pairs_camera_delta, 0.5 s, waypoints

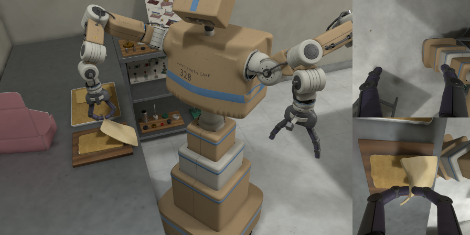R -297 8 1305, 13 78 61, 96 -26 12, 0, tips 0 -9 130, 0 8 131. L 375 87 991, 6 79 60, -77 -35 53, 126, tips 0 75 146, 0 -74 147. Base. Camera 904, -6 -80 -60

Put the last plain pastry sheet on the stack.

R: position x=-84 y=+56 z=+13 rotation rx=-0.4 ry=-0.6 rz=+0.9 thumb thumb_x=+0 thumb_y=+7 thumb_z=-4 index index_x=+0 index_y=-12 index_z=-7 | L: position x=+0 y=+0 z=+0 rotation rx=+0.1 ry=+0.0 rz=+0.0 | base forward=+0 left=+0 turn_left=+0.0
